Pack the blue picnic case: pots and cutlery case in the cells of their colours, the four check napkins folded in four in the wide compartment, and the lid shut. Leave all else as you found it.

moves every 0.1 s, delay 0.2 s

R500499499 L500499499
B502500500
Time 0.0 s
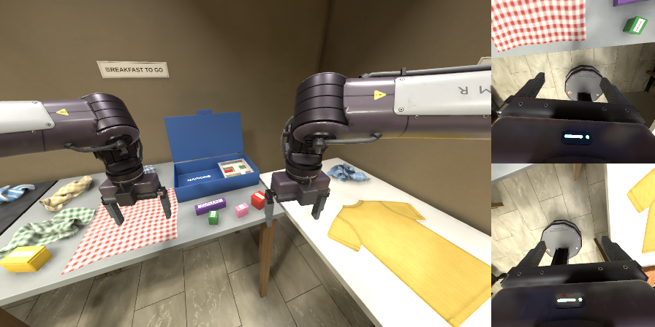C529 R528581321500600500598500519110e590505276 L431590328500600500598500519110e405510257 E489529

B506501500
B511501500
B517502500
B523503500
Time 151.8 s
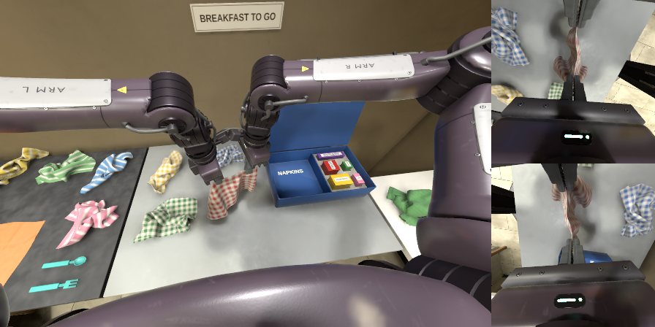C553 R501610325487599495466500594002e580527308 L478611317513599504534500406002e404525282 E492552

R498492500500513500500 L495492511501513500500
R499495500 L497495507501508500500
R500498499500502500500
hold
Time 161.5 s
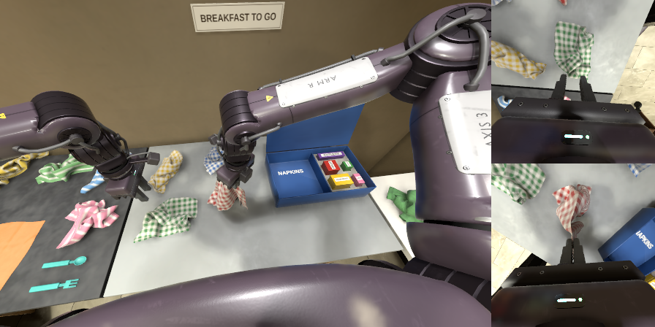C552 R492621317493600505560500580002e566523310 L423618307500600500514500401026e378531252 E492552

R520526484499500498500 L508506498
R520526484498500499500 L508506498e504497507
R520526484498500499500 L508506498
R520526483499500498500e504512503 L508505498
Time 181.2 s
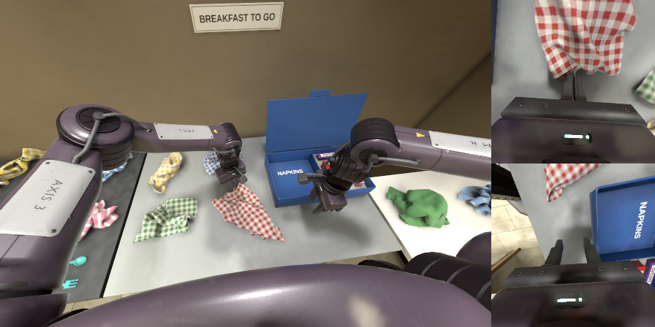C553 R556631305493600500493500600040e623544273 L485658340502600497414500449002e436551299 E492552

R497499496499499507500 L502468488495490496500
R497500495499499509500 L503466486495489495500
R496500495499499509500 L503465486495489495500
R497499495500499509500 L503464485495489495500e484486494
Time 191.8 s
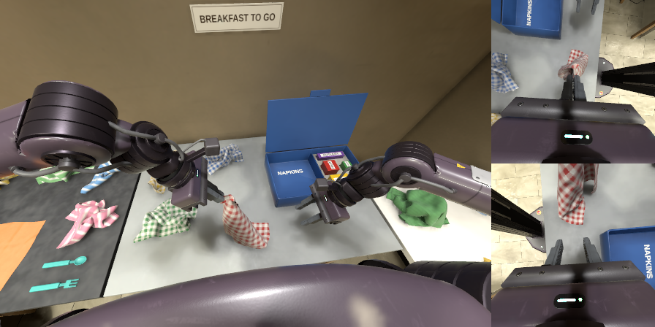C552 R542628296450586493486500599040e630554249 L483598294544590506514499401002e383542268 E492552

R491500502501499495500 L479525489499500505500
R489501502501500494500 L478526489499500505500
R487501500501500493500 L478527487499500506500e492505489
R485501500501500493500 L477528487499500506500
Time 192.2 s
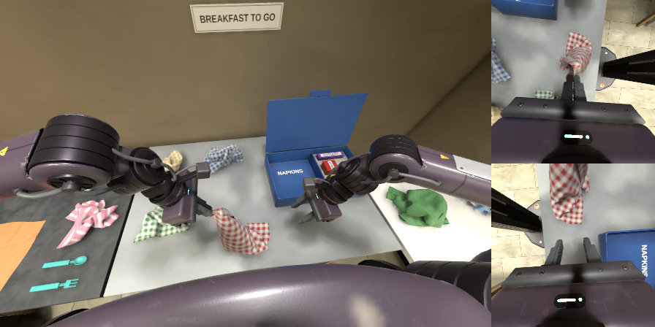C552 R539629297458591494485500599040e629553259 L474609289537593505514499401002e380547263 E492552

R484501500501500494500 L477528487500500506500
R484502500501500494500 L477529487500500507500
R484502500501500493500e478490538 L477528487499500507500e497537489
R484501501501500493500e476489538 L477528487499500506500
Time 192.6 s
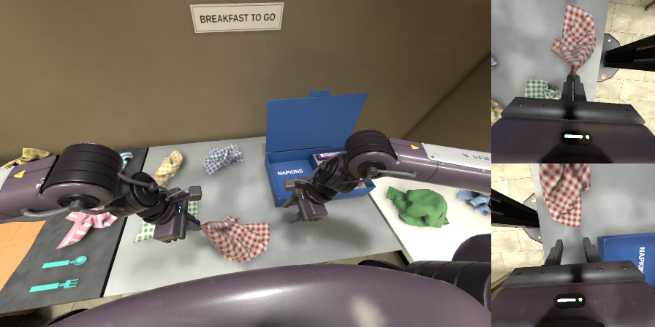C552 R532629297468594495485500599040e623550274 L465622284528596504514500401002e376550257 E492552

R484501500501500493500e473491536 L475530486499500507500e494515485
R483502500501500493500e471492534 L477528487500500507500e496503488
R483502500501500494500 L479525488500500506500
R482504500501500495500 L482522489499500505500
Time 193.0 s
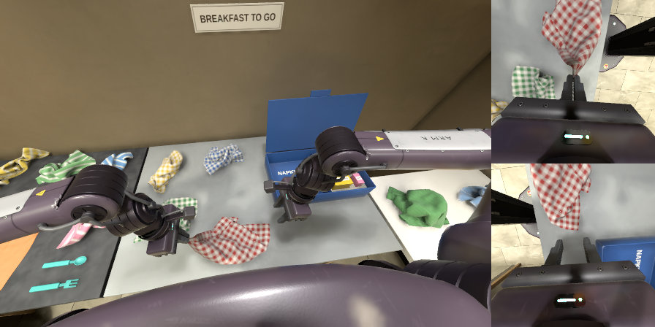C552 R525630298478598497486500599040e613546290 L455635278519598502514500401002e375560251 E492552

R480505500501500495500 L485519491499499504500
R480505501500500495500 L487516492500500504500
R480506501500500496500 L487515492500500504500
R479506500501500496500 L488515493499500504500
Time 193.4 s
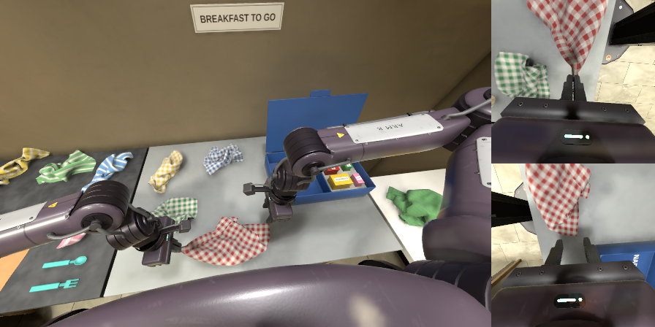C552 R516632298487599498486500599040e598544303 L447645274511599501514500401002e373562246 E492552

R479506500501500496500 L488515493499500504500
R479506501501500496500e464498514 L488514493500500503500
R479506501501500496500e462492511 L488515493500500503500
R479505501501500496500e461489508 L489515493500500504500
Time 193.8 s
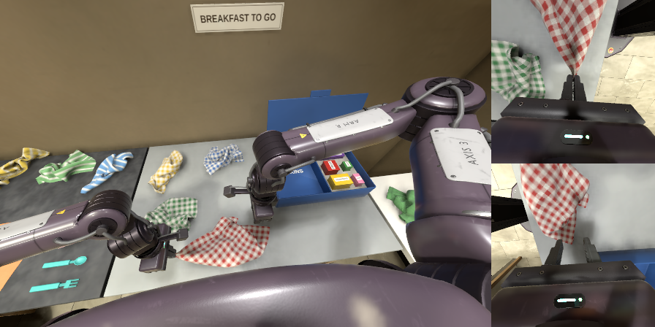C552 R507635299493600498486501599040e582544311 L441652271506600500514499401002e373564243 E492552

R481505501501500496500e465493506 L489513493500500504500
R489503500 L494507496
L499502498
hold
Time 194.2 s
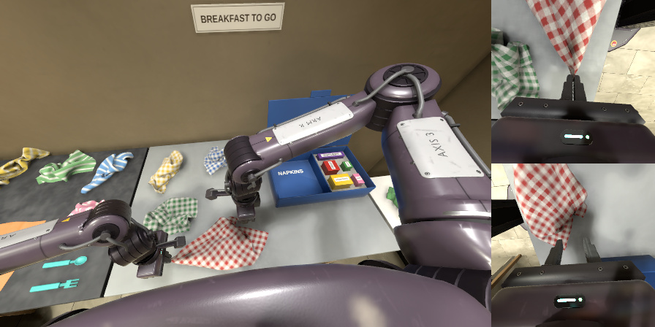C552 R498638300500600500486500599040e566541315 L436659268501600500514500401002e373565240 E492552

R502499499500500500500
hold
hold
hold
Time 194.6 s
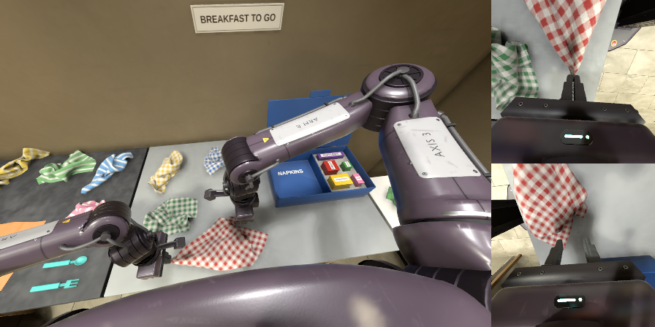C552 R498638299500600500486500599040e564541316 L436659268500600500514500401002e372565240 E492552

R502500500 L502500500
R504500500 L503500500
hold
hold
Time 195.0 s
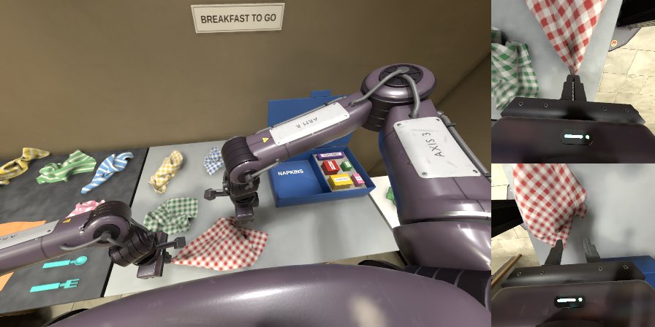C552 R498638300500600500486500599040e564541316 L436659269501600500514500401002e372565240 E492552

L501499499
hold
hold
R498502501500493500493
R496505503500485500500
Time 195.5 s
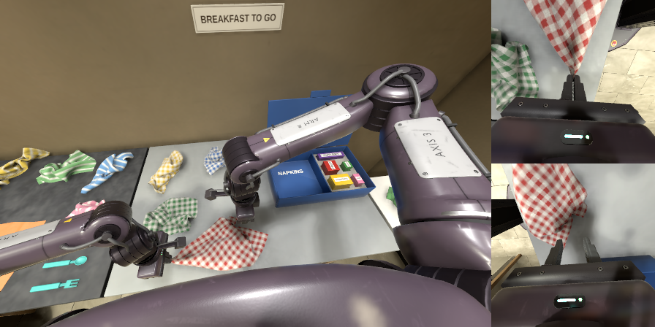C552 R498638300500600500486500599040e565541316 L436659269501600500514500401002e373565240 E492552

R495506503500483500500
R495506503500483501500
R495506503500483501500
R495506503501484500500
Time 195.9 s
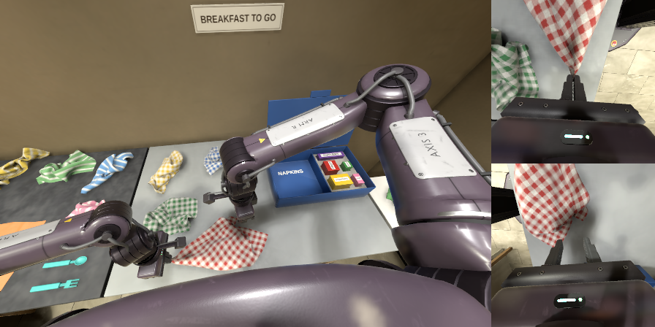C552 R496640301500600499468501595038e562541316 L436659269501600500514500401002e372565240 E492552

R495506503501484500500
R495506503500483500500e491498500
R496506503500483500500e492497500
R496506503500483500500e491500500
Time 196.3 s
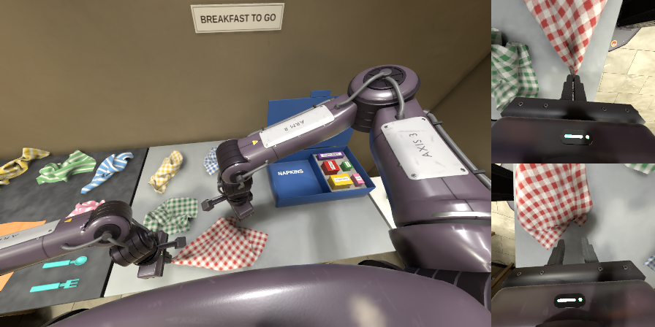C552 R494643303500600500445500584033e559542316 L436659269501600500514500401002e372565240 E492552

R495506503500484501500e492500500
R495507503500484501500
R496507504501484500500
R496509502501485500500
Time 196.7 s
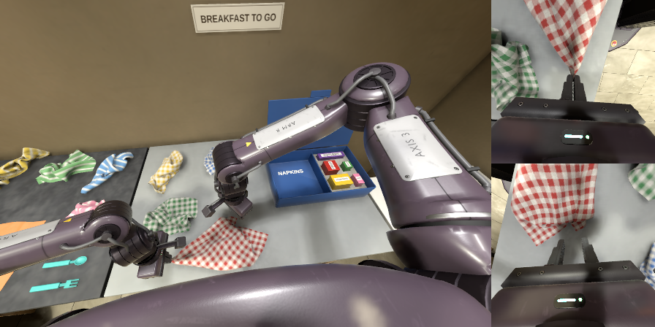C552 R491646304500600499425500566033e555541316 L436659269501600500514500401002e373565240 E492552

R497510502500486500500
R497510502500486500500
R497510503500486501500
R497511503500486501500
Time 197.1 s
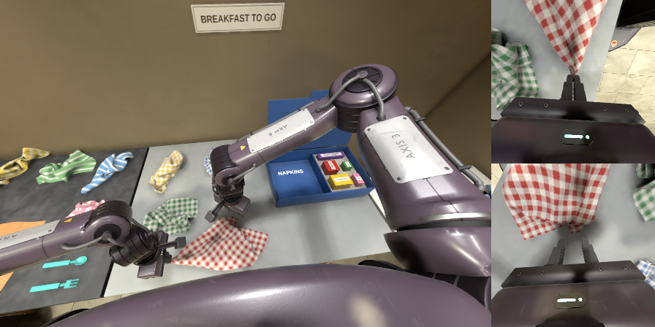C552 R489651306500600500412500547033e551542316 L436659269501600500514500401002e373565240 E492552

R497511502500486500500
R498510502500487500500
R498505501501492500500
hold
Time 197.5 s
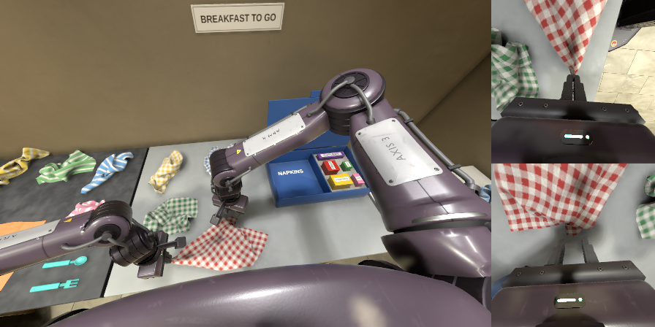C552 R487656307500600499403500526033e548544316 L436659269501600500514500401002e373565240 E492552

hold
hold
hold
R501505498
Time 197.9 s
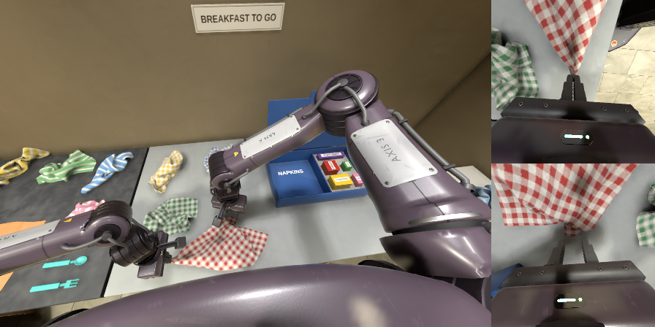C552 R486657308500600500402500519033e546544316 L436659269501600500514500401002e373565240 E492552

R500511497499500501500
R499513496
R499512496500501500500
R500511497
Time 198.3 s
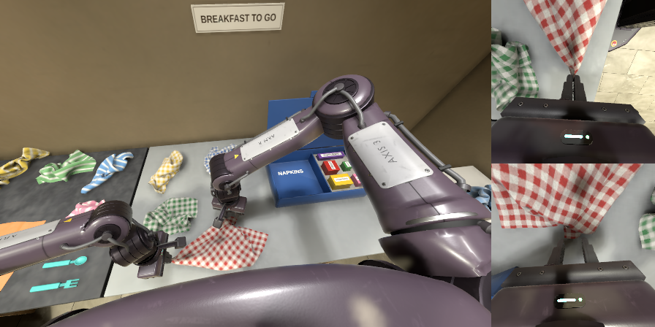C552 R486660307500600499402500519033e546546316 L436659269501600500514500401002e373565240 E492552

R501510498e494506499
R501509499e494504499
R501507499
R501504499
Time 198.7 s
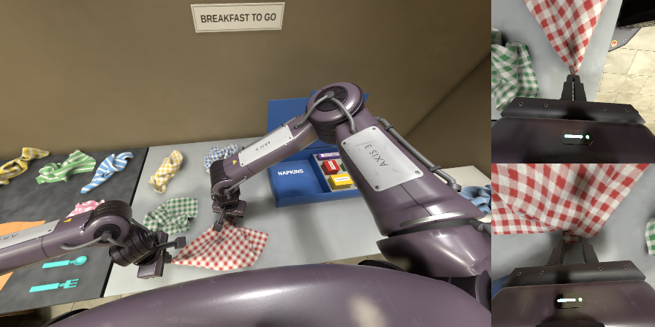C552 R486665306500600499402500520033e544549316 L436658269501600500514500401002e373565240 E492552

hold
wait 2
R501501499
R501502499
R501503499
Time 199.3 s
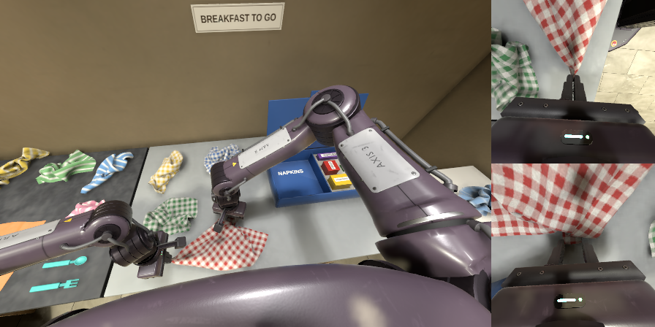C552 R486667306500600499402500520033e543551316 L436659269501600500514500401002e373565240 E492552

R501503499
R501503499
hold
hold
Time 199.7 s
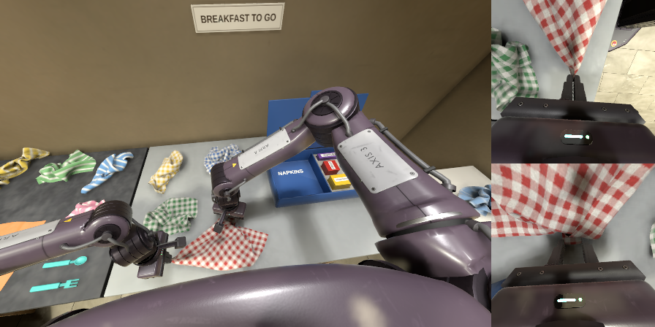C552 R486668306500600499402500520033e543551316 L436659269501600500514500401002e373565240 E492552

R501503499500500500497
R501502499
hold
hold
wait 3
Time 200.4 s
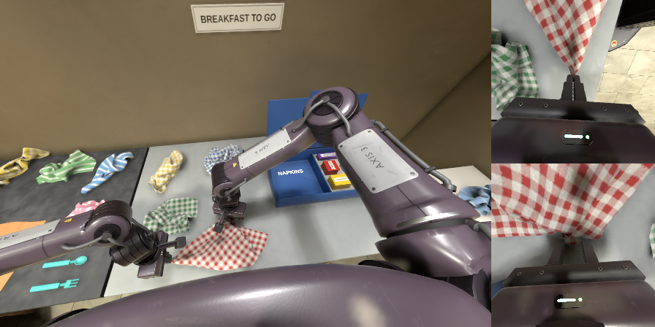C552 R486668307499600499402499520033e543551316 L436659269501600500514500401002e373565241 E492552

R502502499500500499497
hold
R502502499500500500497
hold
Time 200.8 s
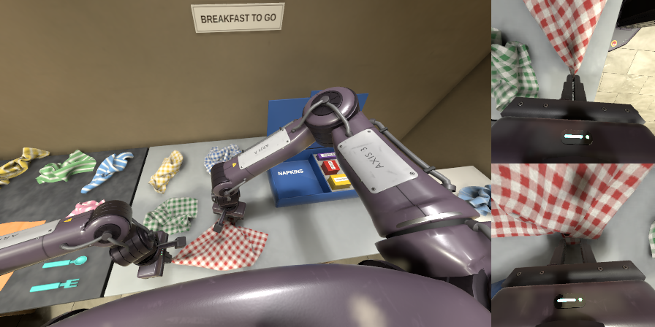C552 R485668307499600499402500520027e543551316 L436659269501600500514500401002e373565240 E492552

R503502499500500499497
hold
R502503499500500500497
hold
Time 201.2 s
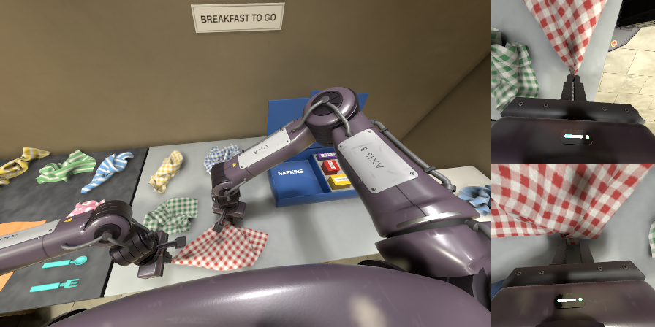C552 R485668307499600499402500520022e543551316 L436659269501600500514500401002e373565241 E492552

R503502499500500499497
hold
R502503499500499500497
hold
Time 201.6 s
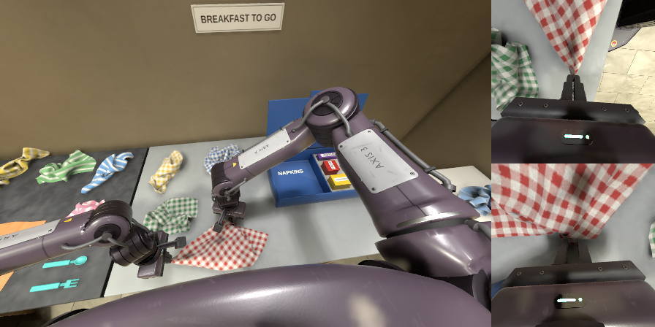C552 R485668307499600499402500520017e543552316 L436659269501600500514500401002e373565241 E492552

R503503499500500499497
hold
R503502499500500499497
hold
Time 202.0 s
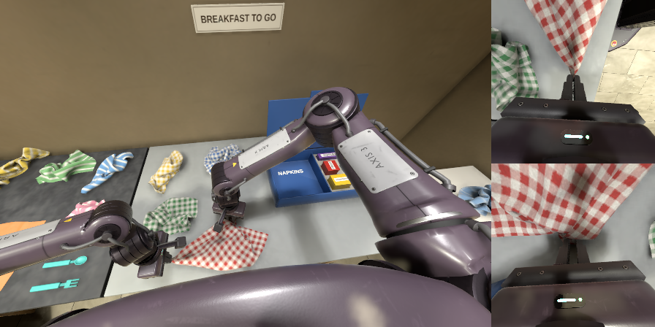C552 R485668307499600499402499520013e543552316 L436659269501600500514500401002e373565241 E492552

R503503499501500500497
hold
R503503499500500499497
hold
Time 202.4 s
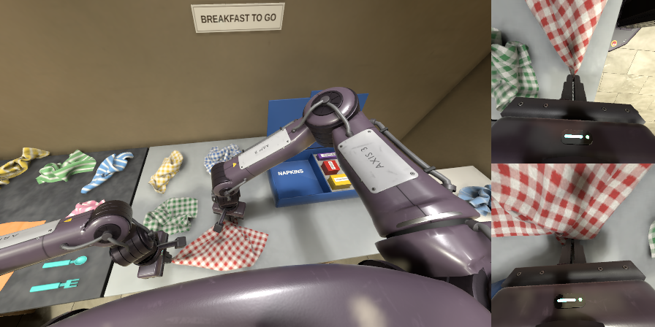C552 R485668307499600500402499520004e543552316 L436659269501600500514500401002e373565241 E492552

hold
hold
hold
R502502499
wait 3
R504502501
R507502505
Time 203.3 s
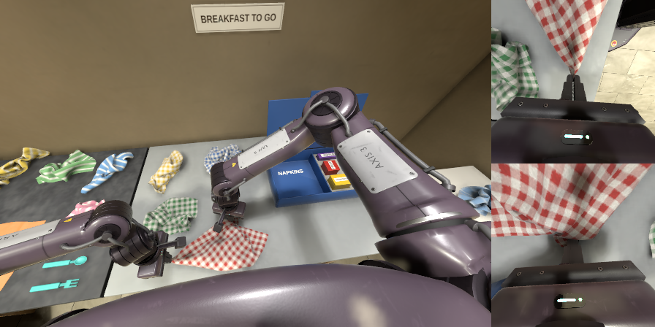C552 R485668307500600499402500520000e543552316 L436659269501600500514500401002e373565240 E492552

R509502509
R510502511
R509502511
R509502511
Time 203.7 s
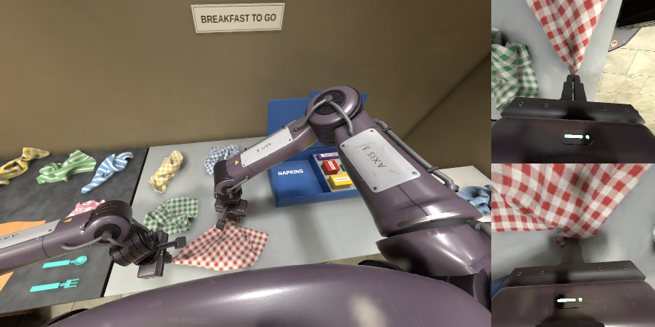C552 R488668309500600499402500520000e545551316 L436659269501600500514500401002e373565241 E492552

R509502511
R509502511
R509502510
R510502510
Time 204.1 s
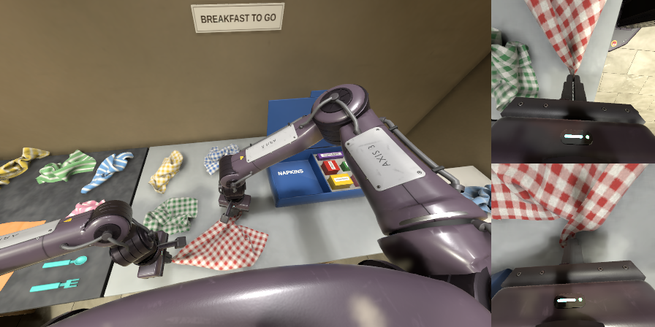C552 R490668314500600499402500520000e547550316 L436659269501600500514500401002e373565241 E492552

R508502508
R505502504
hold
hold
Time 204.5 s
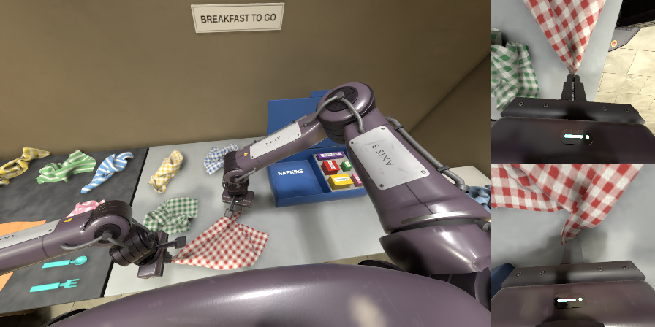C552 R493668318500600499402500520000e550550317 L436659269501600500514500401002e373565240 E492552

hold
R502496500
R503491500501500500500
R501488499
R500486498501500500500
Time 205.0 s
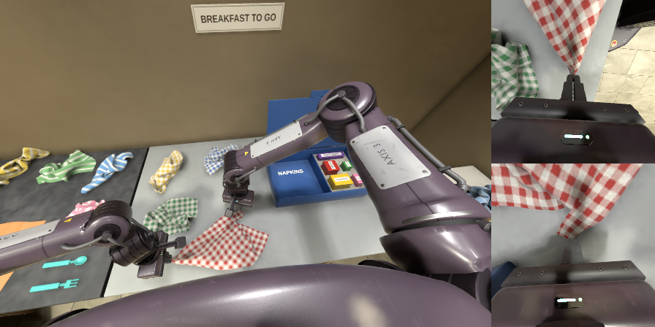C552 R493667318500600499402500520000e550549316 L436659269501600500514500401002e373565240 E492552

R498484497501502500500
R496482495500505500500
R496481494500507500500
R496482495500506500500
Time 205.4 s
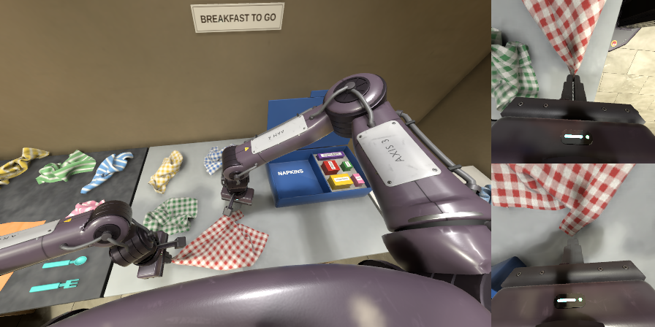C552 R492661317500600501402500522000e551546316 L436659269501600500514500401002e373565240 E492552

R498489497500503500500
R500496498
hold
hold
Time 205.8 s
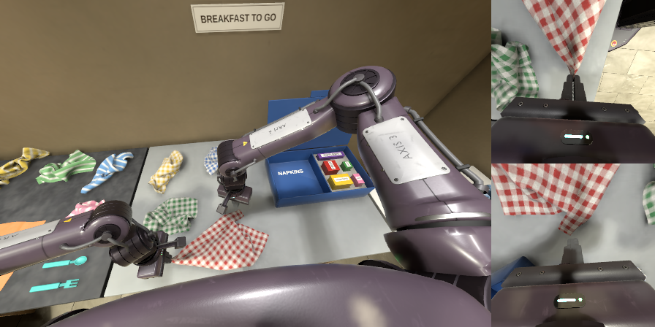C552 R491655316500600500404500529000e552543316 L436659269501600500514500401002e373565240 E492552

R502503497500507500540
R503506496500514500540
R504507496500517500540
R504506495500517500540e503507501
R504506495500516500535e503506501
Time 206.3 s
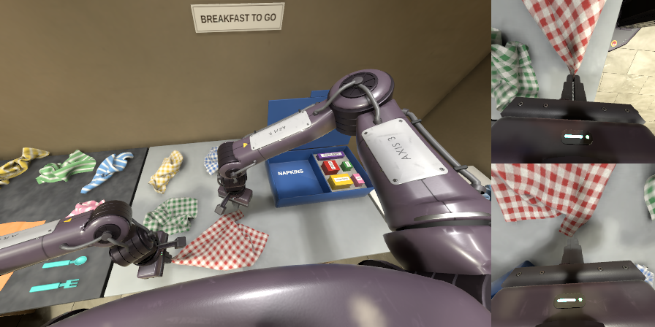C552 R491656315500600500408500539000e553545316 L436659269501600500514500401002e373565240 E492552

R504506496500516500500e504507501
R504507496499516500500
R503507496500515500500
R503507496500511500500
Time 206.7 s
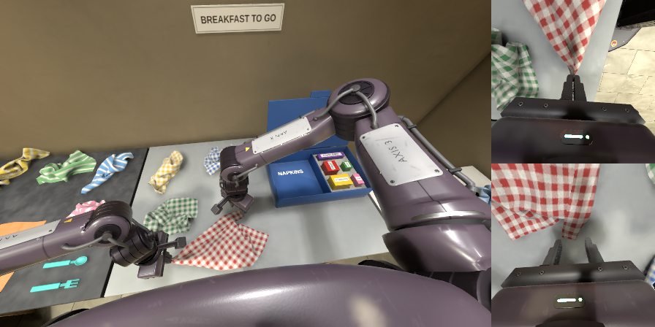C552 R493659313500600500421500561045e554548317 L436659269501600500514500401002e373565240 E492552

R503507497500507500500
R502508498500506500500
R501509498500505500500
R501511499
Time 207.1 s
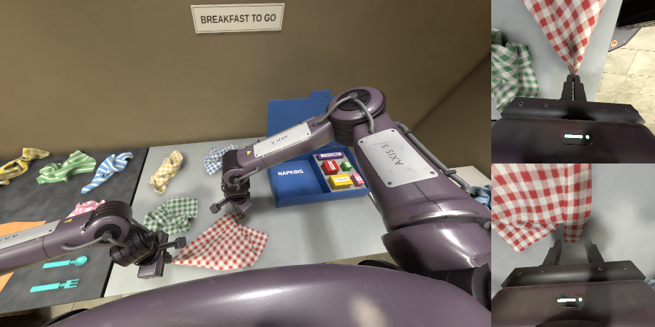C552 R494663312500600499433501574045e555552317 L436659269501600500514500401002e373565240 E492552

R501511499
R501507499
hold
hold
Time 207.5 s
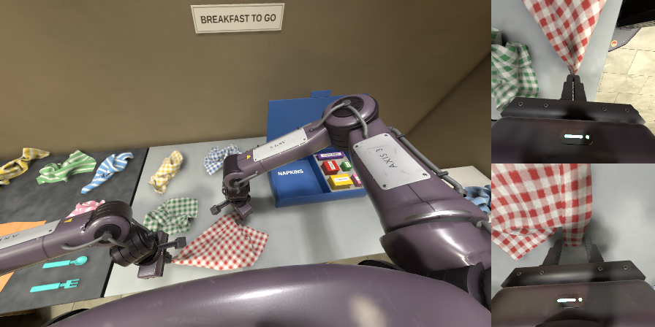C552 R494668311500600499436501577045e554556317 L436659269501600500514500401002e373565240 E492552

hold
R501500499
R501501499
R501502499
R501502499
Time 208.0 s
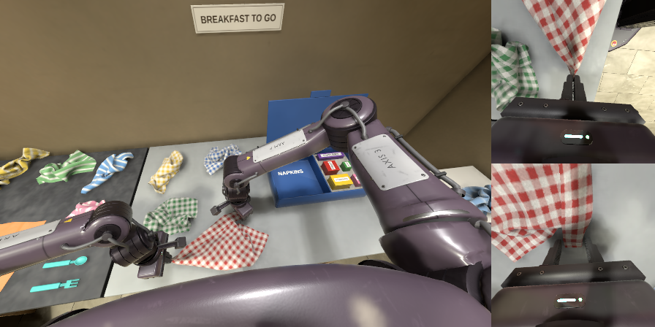C552 R494668312500600499436501577045e554556317 L436659269501600500514500401002e373565240 E492552

R501502499
hold
hold
hold
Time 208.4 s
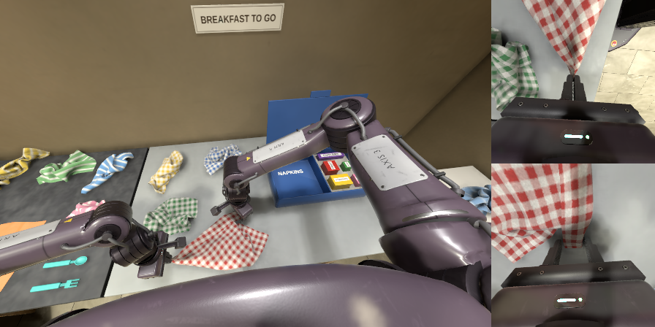C552 R493669312500600500436500577045e554557317 L436659269501600500514500401002e372565240 E492552

R501502499500500500497
hold
R501501499
hold
R501501499499500500497
hold
R502501498500500500497
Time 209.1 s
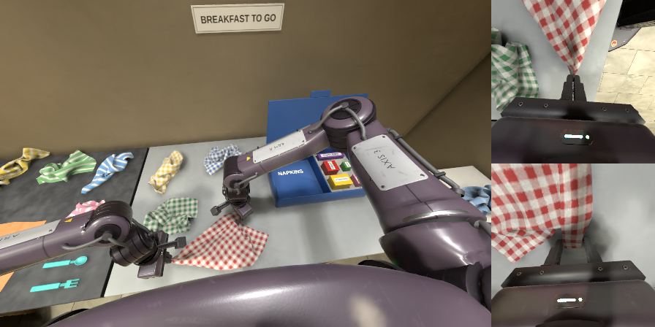C552 R493669312500600500436500577042e554557317 L436659269501600500514500401002e373565240 E492552

hold
R502502498500500500497
hold
R502502498499500500497
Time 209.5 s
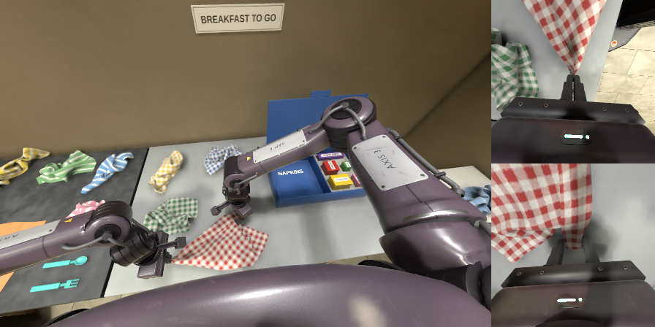C552 R493669312500600500436500577036e554557317 L436659269501600500514500401002e373565240 E492552

hold
R501502499500500500497
hold
R502502498500500500497
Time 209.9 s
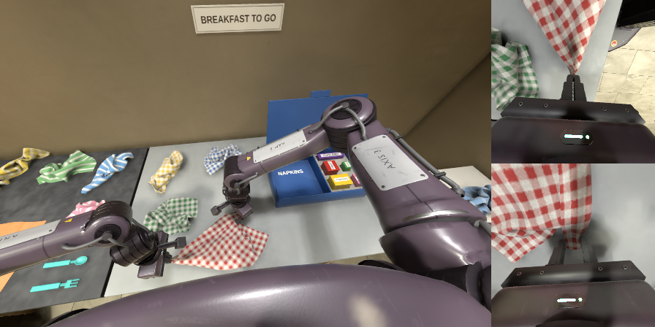C552 R493669312500600500436500577031e554557317 L436659269501600500514500401002e373565240 E492552

hold
R502503498499500500497
hold
R502502498500500500497
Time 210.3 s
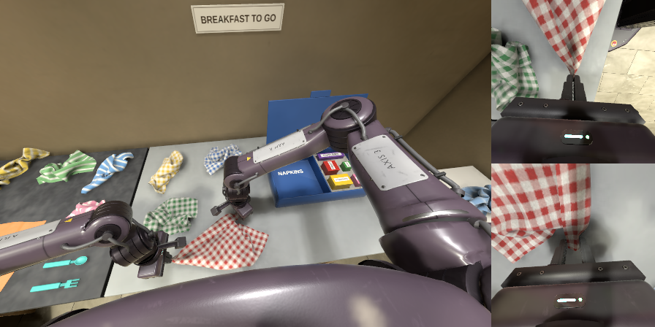C552 R493669312500600500436500577026e554557317 L436659269501600500514500401002e373565240 E492552

hold
R501502499499500500497
R501501499
R502501498500500500497
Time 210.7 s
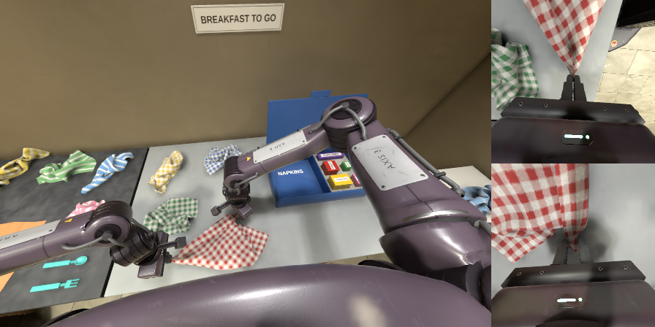C552 R494669312500600500436500577020e554557317 L436659269501600500514500401002e373565240 E492552

hold
R502501498500500500497
hold
R501501499499500500497
